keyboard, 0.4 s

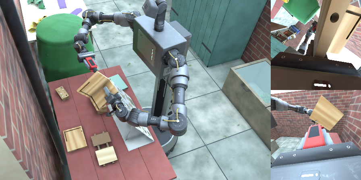R -239 1183 1233, 50 0 -87, -85 -18 -49, 42. L -128 1186 1033, -50 0 87, -50 -82 -29, 15. Base. Camera 1576, 3 75 66, 100 -4 0

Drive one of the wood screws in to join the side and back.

R> d2 s4 x10 L> x15
